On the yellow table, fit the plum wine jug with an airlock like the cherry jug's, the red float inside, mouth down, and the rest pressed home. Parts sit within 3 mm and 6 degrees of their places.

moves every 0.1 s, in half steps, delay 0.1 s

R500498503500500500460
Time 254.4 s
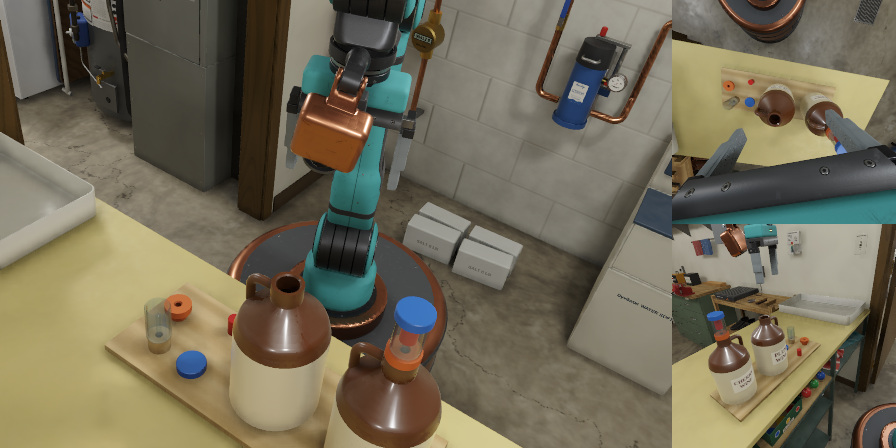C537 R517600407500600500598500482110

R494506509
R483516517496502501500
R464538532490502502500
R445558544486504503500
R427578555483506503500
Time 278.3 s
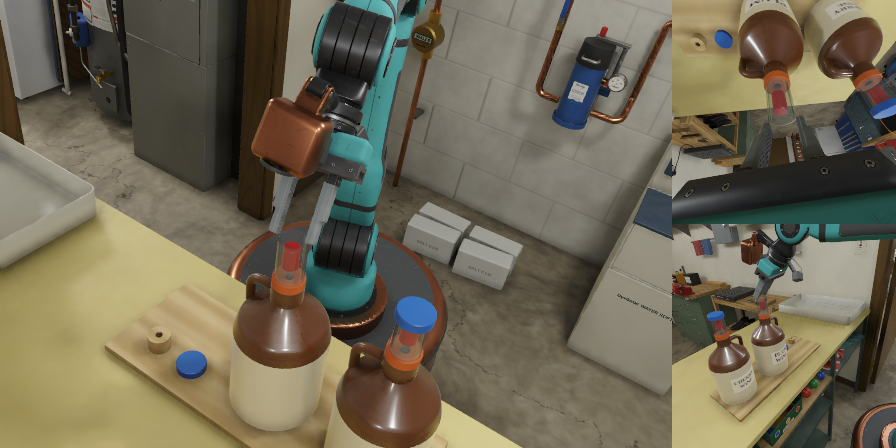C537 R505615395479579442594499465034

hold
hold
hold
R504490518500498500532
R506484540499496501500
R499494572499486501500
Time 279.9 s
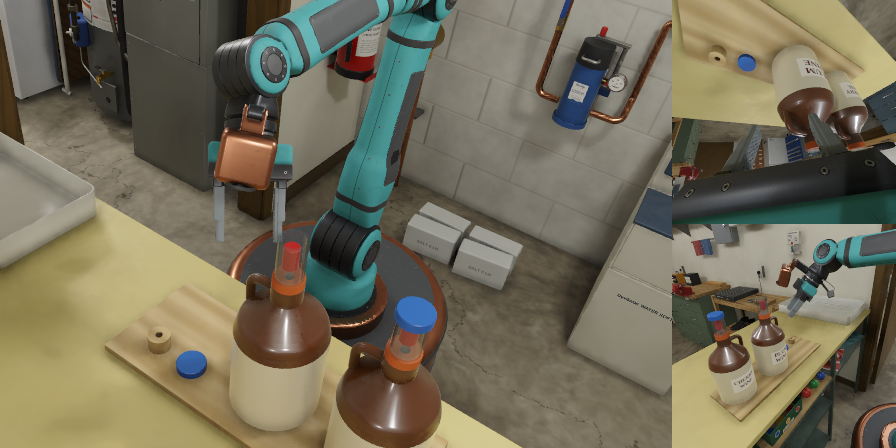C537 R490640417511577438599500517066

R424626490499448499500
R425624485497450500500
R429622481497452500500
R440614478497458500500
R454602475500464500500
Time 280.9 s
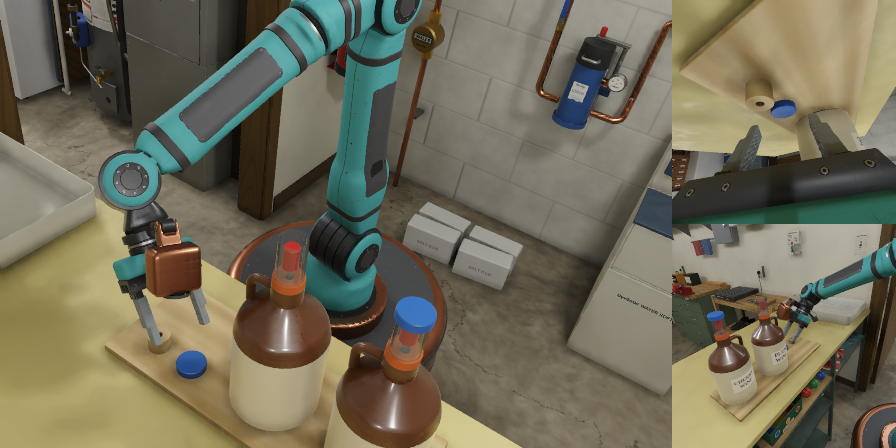C537 R470680411540576450578500563066

hold
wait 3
R508508494
R515520487
R524534476
R528540471501500501500
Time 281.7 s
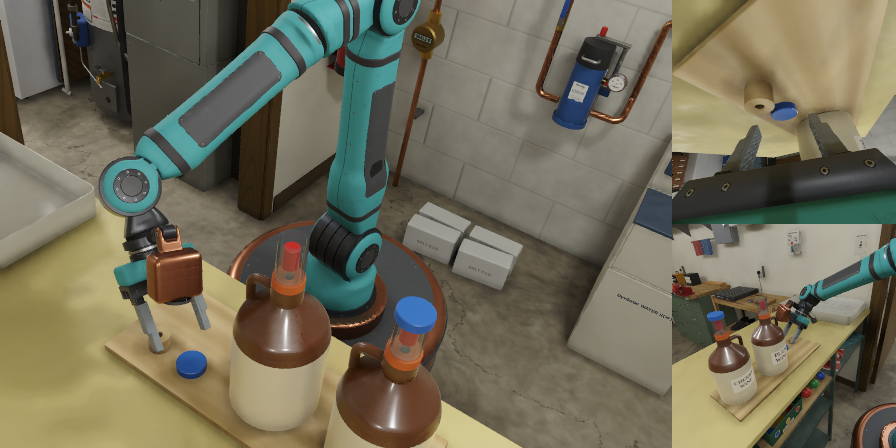C537 R470682410541576450578500563066

R527536473
R521528479
R513516487
hold
R504502499
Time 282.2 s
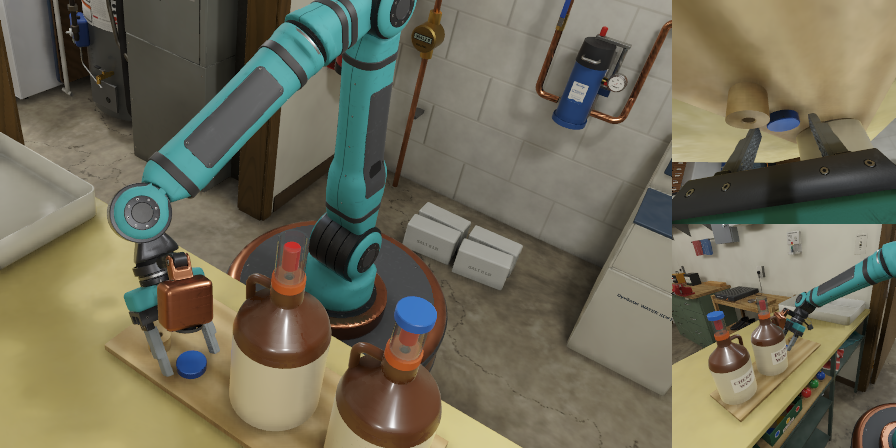C537 R474689405540577450578500563066

R501498501500500500473
R503498503
hold
R501498501500500500493
hold
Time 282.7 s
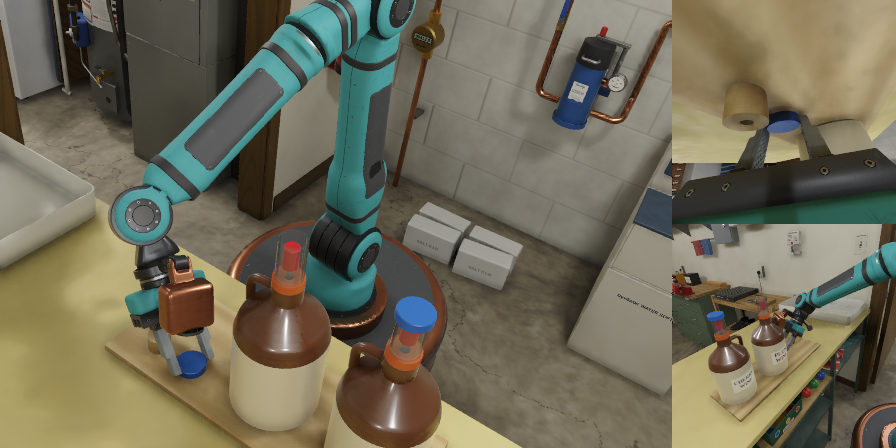C537 R475689404540577450578500563043

hold
R500480503499500501504
R497460506
R485430513
R472406523500504500500
R459386530500506500500
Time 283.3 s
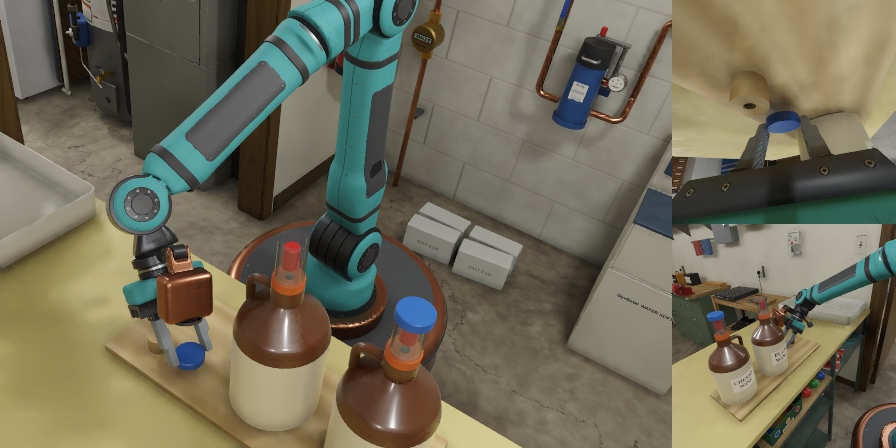C537 R473684405540577450578501563043

R454374536500508500500
R457366536500510500500
R465362533500514500500
R478358526500518500500
R493358518500520500500
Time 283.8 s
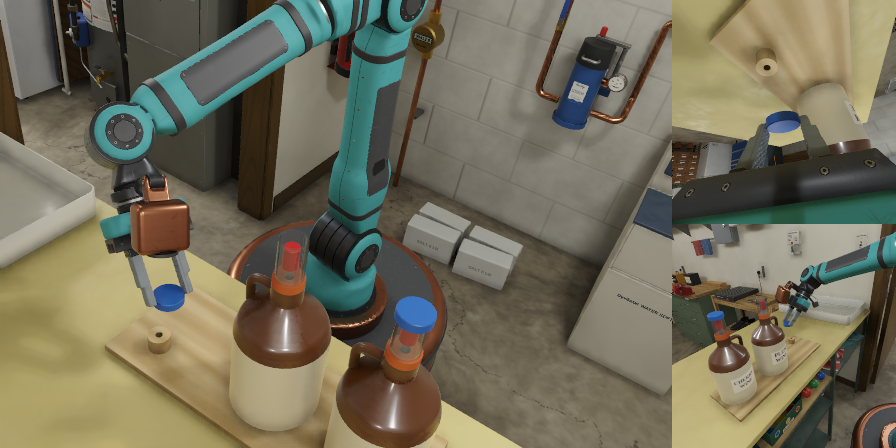C537 R465659411537577448582500558043

R511356508500524500500
R531360500500528500500
R551368488499532501500
R569378478499534501500
R586392469499536501500
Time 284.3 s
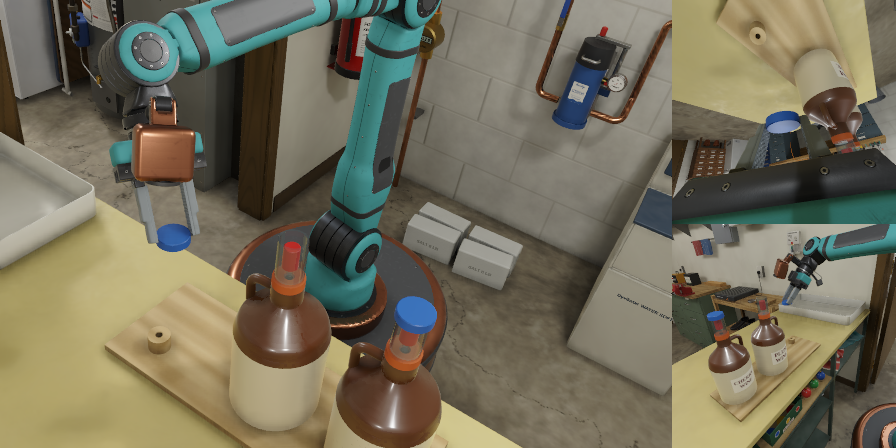C537 R469633412527577443591500542043

R597404461499536499500
R607416456497536500500
R611426452497534500500
R614438452497534500500
R611448452499532499500
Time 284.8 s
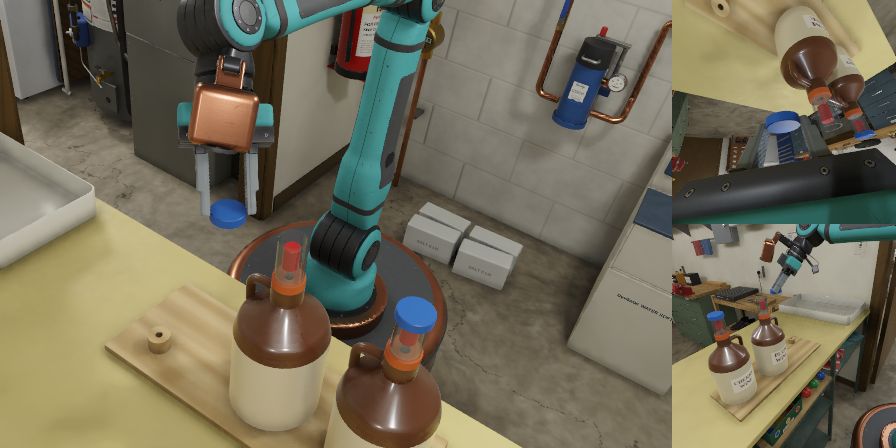C537 R487616404512577438598501519043

R600462455499528499500
R584480462499522499500
R559500474499516499500
R535516487
R516516496
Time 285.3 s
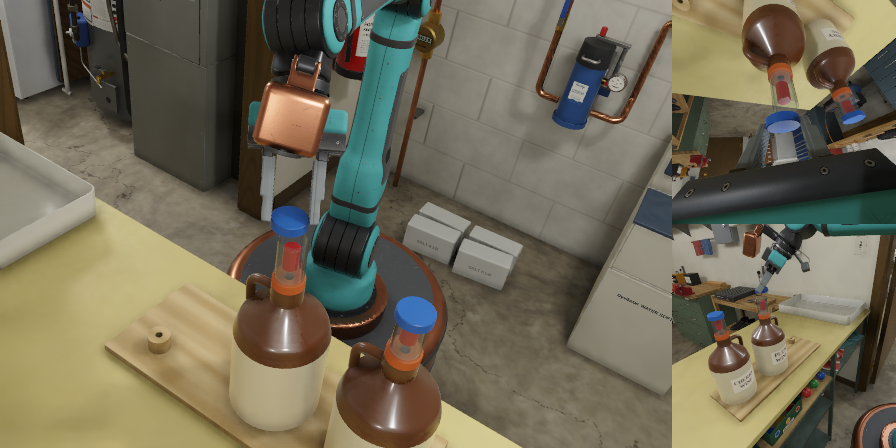C537 R504611395502577436600500503043

hold
hold
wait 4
R501506501
R500514503
R501522501
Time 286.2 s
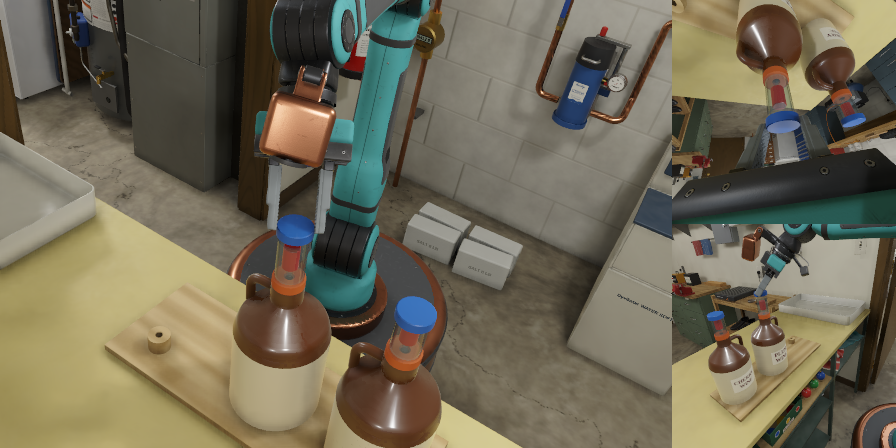C537 R506613395501577436600500502043

R499526501501500501500
R500526500
R500524497504500501500
R501522496
R500526494506500500500
